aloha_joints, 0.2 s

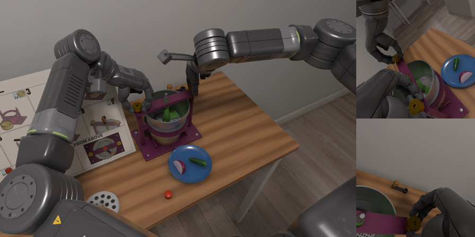R joints 96 13 -86 92 56 -101 98, 530 -17 186, -1 0 -100, 91 -41 -1, 19, tips 13 31 124, 23 66 125, 5 64 124, -11 43 56, -22 42 51. L joints 83 36 -65 72 109 -88 -60, 532 163 187, 0 0 -100, 11 99 0, 19, tips 16 -30 124, 24 -62 125, 6 -65 125, -10 -42 56, -22 -42 51. Torso joints 268. Base. Camera 73 301 666, 57 -34 -75, -48 -87 2
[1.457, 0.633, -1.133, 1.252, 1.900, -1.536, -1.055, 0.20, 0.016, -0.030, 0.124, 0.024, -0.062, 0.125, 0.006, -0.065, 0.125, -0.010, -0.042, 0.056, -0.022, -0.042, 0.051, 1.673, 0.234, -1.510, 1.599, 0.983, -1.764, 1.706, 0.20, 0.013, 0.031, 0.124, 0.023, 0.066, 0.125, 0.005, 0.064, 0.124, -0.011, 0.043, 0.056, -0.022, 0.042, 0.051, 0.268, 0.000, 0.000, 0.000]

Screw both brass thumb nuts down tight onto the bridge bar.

[1.457, 0.639, -1.133, 1.263, 1.886, -1.505, -1.003, 0.18, 0.016, -0.030, 0.124, 0.024, -0.062, 0.125, 0.006, -0.065, 0.125, -0.010, -0.042, 0.057, -0.021, -0.042, 0.051, 1.672, 0.256, -1.511, 1.620, 0.969, -1.722, 1.664, 0.19, 0.013, 0.030, 0.124, 0.023, 0.066, 0.125, 0.007, 0.064, 0.124, -0.010, 0.043, 0.056, -0.021, 0.042, 0.051, 0.268, 0.000, 0.000, 0.000]
